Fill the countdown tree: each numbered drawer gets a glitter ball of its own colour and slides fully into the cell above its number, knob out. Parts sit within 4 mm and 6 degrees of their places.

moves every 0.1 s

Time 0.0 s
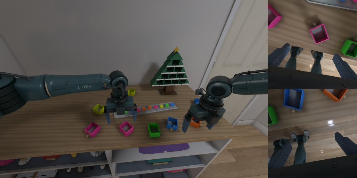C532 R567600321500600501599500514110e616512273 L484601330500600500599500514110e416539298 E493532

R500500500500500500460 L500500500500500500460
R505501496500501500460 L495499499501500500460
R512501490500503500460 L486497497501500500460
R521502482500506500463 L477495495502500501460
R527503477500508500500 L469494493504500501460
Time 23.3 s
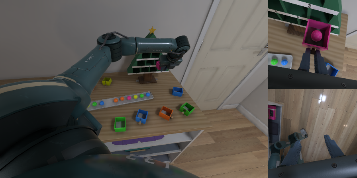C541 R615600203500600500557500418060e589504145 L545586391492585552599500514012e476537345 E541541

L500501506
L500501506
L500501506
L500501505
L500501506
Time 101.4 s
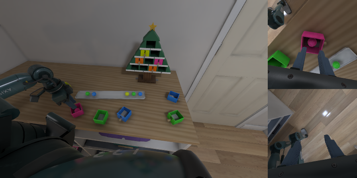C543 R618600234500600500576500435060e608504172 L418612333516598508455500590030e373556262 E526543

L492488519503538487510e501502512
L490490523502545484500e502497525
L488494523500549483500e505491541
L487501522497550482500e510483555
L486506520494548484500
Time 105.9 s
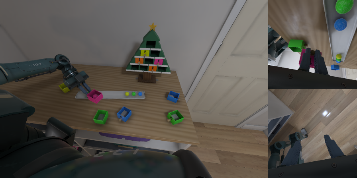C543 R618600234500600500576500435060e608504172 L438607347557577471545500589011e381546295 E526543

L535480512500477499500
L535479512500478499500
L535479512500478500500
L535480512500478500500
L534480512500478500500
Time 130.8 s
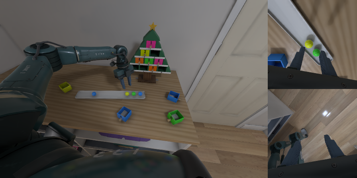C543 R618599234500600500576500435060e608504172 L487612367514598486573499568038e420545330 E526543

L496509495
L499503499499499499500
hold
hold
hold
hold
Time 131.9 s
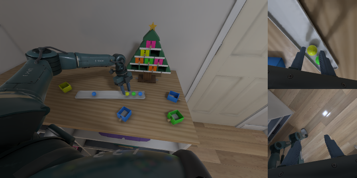C543 R618600234500600500576500435060e608504172 L487622364517597483571500571035e420548330 E526543

L502510498
L500504500
hold
L500500500
L500500500500500500497
hold
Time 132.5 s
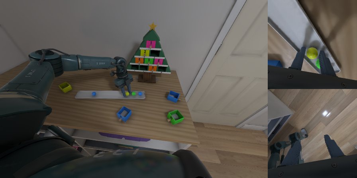C543 R618600234500600500576500435060e608504172 L487624364517597483571500570034e420549330 E526543

L500500500500500500497
L500500500500500500497
hold
L500500500500500500497
hold
L500500500500500500497
hold
L500500500500500500497
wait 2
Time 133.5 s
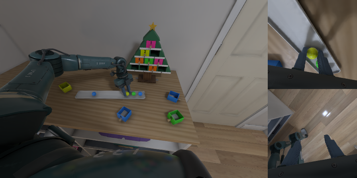C543 R618600234500600500576500435060e608504172 L487624364517597483571500570027e420549330 E526543

L499493501
L496485503500499500500
L487479505500495500500
L476478506500490500500
L459483507501482501500
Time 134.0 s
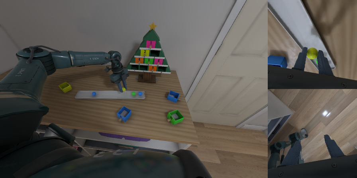C543 R618600234500600500576500435060e608504172 L480616366518597485563500577027e415546328 E526543

L445490509501475501500
L435494509501471501500
L432494510501469502500
L432494509500468502500
L432494509500468502500
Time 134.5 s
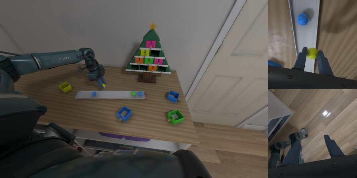C543 R618600234500600500576500435060e608504172 L445612371520598498512500599027e394545312 E526543

L431494509500469502500
L432495510500469502500
L431495510499469502500
L431494509499469502500
L431494509499468502500
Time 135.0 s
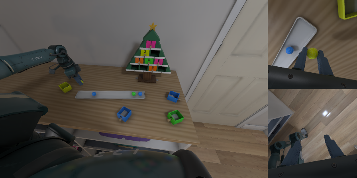C543 R618600234500600500576500435060e608504172 L408609376516599507456500590027e384545299 E526543

L431494508499468502500
L436496508499471502500
L443499507499475502500
L459503505499482501500
L474506504500488501500
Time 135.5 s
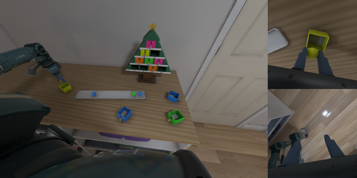C543 R618600234500600500576500435060e608504172 L379608379509599511421501561027e383545298 E526543

L488505502500494501500
hold
hold
hold
hold
L500500501
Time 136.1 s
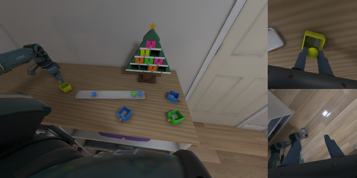C543 R618600234500600500576500435060e608504172 L377609379508599511419500559027e383545299 E526543

L500499501
L501499501
hold
hold
hold
L500506500500501500500
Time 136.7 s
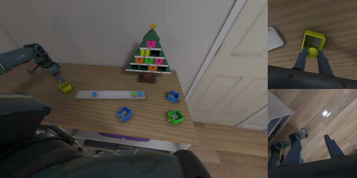C543 R618600234500600500576500435060e608504172 L377609379508599511419500559027e383545299 E526543

L500512500
L500520500500502500500
L501524499
L501523500
L500519500
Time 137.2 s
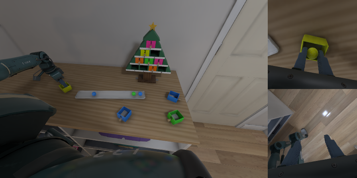C543 R618600234500600500576500435060e608504172 L377620379509599511420500561027e385547301 E526543

L500514500
L500509500500500500504
L500504500
L500501500
hold
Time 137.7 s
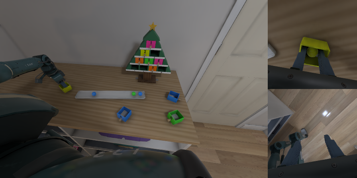C543 R618600234500600500576500435060e608504172 L377623379509599511420500561031e385547302 E526543

hold
hold
hold
L500500500500500500506
L500499500
L501497501500497500500
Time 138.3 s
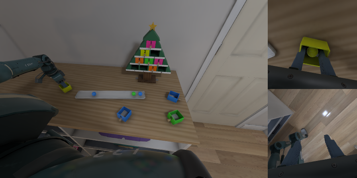C543 R618600234500600500576500435060e608504172 L377623379508599511420500560034e385547302 E526543

L502495503500492500500
L502496503500481500500
L501498502500469500500
L499500501500460500500
L498500501500455500500
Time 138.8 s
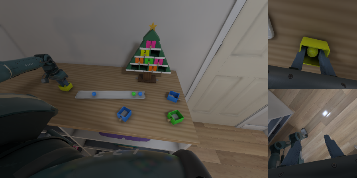C543 R618600234500600500576500435060e608504172 L378622380502599514401500514034e385547301 E526543

L498500500500453500500
L498500500500453500500
L498500499500453500500
L499500499499453500500
L499500499499452500500
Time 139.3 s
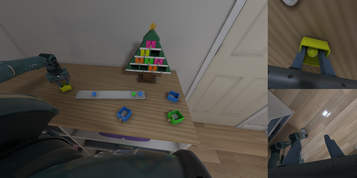C543 R618600234500600500576500435060e608504172 L377621380491599510425500434034e385547301 E526543

L499500499500452500500
L499500499500452500500
L499500498500453500500e507500510
L500500498500453500500
L500500498500455500500
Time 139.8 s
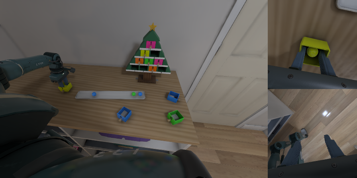C543 R618600234500600500576500435060e608504172 L376622379486599500503500400034e388548306 E526543

L500501499500463500500
L500501499500472500500
L501503499500483500500
L500504499500492500497
L500503500
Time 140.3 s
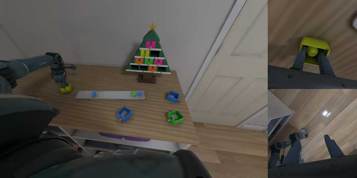C543 R618600234500600500576500435060e608504172 L376623379487599495539500408031e391549309 E526543

hold
hold
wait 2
L500495500
L500490500
L499483500
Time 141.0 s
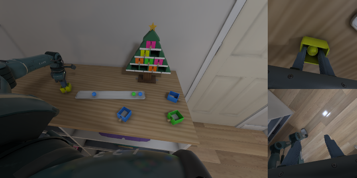C543 R618600234500600500576500435060e608504172 L377621379487599495538500408031e391549309 E526543

L499479500
L500481500
L501486499499501500500
L501491497499506502500
L501493493499514505500
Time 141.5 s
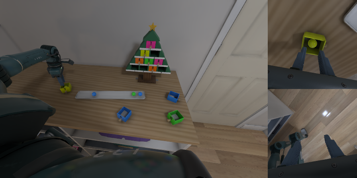C543 R618600234500600500576500435060e608504172 L377613378486599495535500406031e389547307 E526543

L502490486498527510500
L504487480498538514509
L506489476501545516500
Re499500500 L508494476503547517500e476500453
L510502476506549517500e478503448
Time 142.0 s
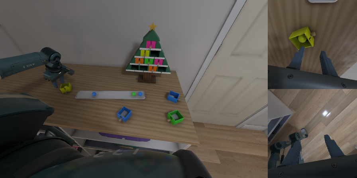C543 R618600234500600500576500435060e608504172 L379608368463592513467500405040e378545289 E526543

L512508479509549514500
L511512481510545512500
L512512485511540509500
L510510489508529506500
L507507493505519503500
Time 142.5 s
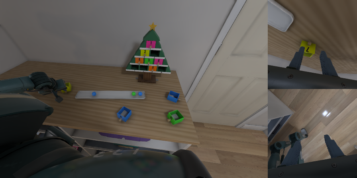C543 R618600234500600500576500435060e608503172 L385613359471578555411499454040e372542264 E526543

L504504498503509501500
hold
hold
hold
hold
L498503506500500499486
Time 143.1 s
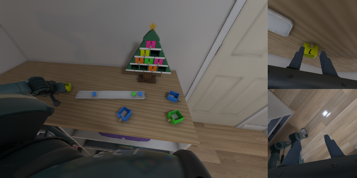C543 R618600234500600500576500435060e608503172 L386614358475576559408499462040e372542262 E526543

L495508512
L492515519
L491519523
L493519521
L495517515
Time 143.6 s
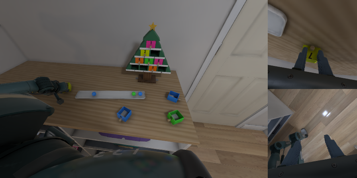C543 R618600234500600500576500435060e608503172 L382620367476577559408500462026e373544272 E526543

L497511508
L498506504
hold
hold
hold
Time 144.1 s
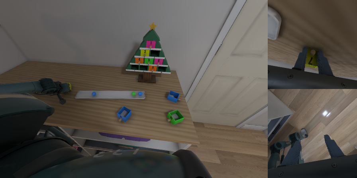C543 R618600234500600500576500435060e608503172 L381624370476577559408500462026e374544276 E526543

L499500500500500500483
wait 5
L500500500500500500496
hold
hold
hold
hold
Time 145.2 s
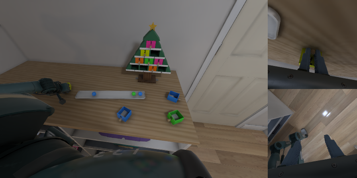C543 R618600234500600500576500435060e608503172 L381624370476577559408500462012e374544276 E526543

L506493500500501500500
L515486501500502500500e499501497
L531483502500504500500e500503501
L548484504500506500500e503504509
L561485505500508500500
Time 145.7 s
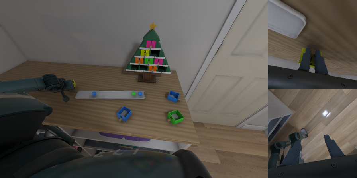C543 R618599234500600500576500435060e608503172 L393618371479577561406500467012e374545276 E526543

L566485505500508500500
L567486505500509500500
L568486505500509500500
L568486505500509500500
L568486505500509500500
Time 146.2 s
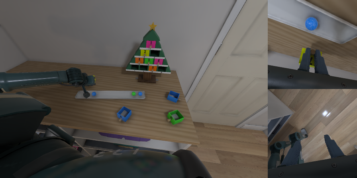C543 R618600234500600500576500435060e608503172 L429610374488577563402500482012e380546293 E526543

L568486505500509500500
L568486505500508500500
L567485505500509499500e534496542
L567485505500509499500e539493540
L567486505500509500500e543493537
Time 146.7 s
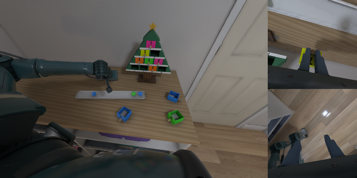C543 R618600234500600500576500435060e608503172 L465603377499577564400500498012e397545315 E526543

L568487506500509500500
L562490511500508500500
L553494515500507500500
L536499515
L520501511500502499500
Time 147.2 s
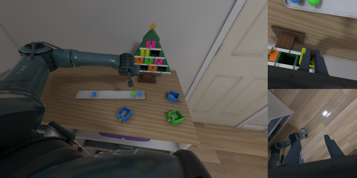C543 R617600234500600500576500435060e607503172 L495599383507577563401500511012e419543330 E526543

L508501506
L501500502501501500500
hold
L500500500500500500500
hold
hold
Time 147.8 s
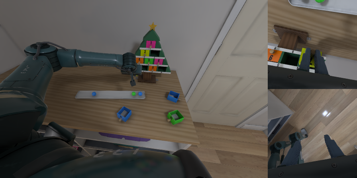C543 R618600234500600500576500435060e608503172 L497599384508577564401500512012e421544331 E526543

hold
L500500502
L500500504
L500500506
L500500506
L501500506
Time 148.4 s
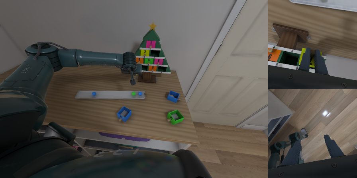C543 R618600234500600500576500435060e608503172 L497599387508577564401500512012e422544331 E526543

L501500506
L500500505
L500500504
hold
L500500501
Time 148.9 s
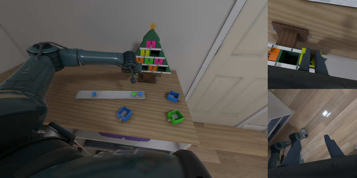C543 R618600234500600500576500435060e608503172 L498599389508577564401500512012e422544331 E526543

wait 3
L500500501
L501500504e502496500
L501500508
L502500514
L503501519
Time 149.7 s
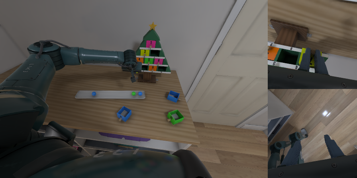C543 R618599234500600500576500435060e607503172 L498599393508577564401500512012e424543332 E526543

L504501521501500500500
L503500521501500500510
L502500518500500500508
L501500514
L501500509
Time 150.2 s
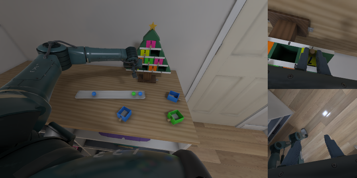C543 R618599234500600500576500435060e607503172 L499599403508577564401500512020e429544333 E526543

L501500505
hold
L500500503
hold
hold
L498500494
